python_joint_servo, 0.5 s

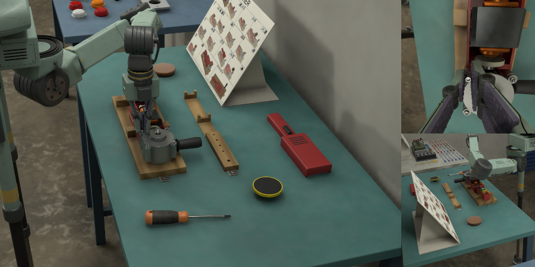R joints -35 98 60 137 62 104 161, 459 -163 102, 0 0 -100, 100 2 0, 8. Torso joints 620. Base. Camera 178 -1494 974, 26 79 -55, 95 -30 3
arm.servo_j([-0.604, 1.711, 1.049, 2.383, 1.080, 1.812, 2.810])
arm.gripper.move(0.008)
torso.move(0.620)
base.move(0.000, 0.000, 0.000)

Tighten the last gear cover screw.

arm.servo_j([-0.710, 1.924, 1.108, 2.391, 0.999, 1.601, 1.896])
arm.gripper.move(0.023)
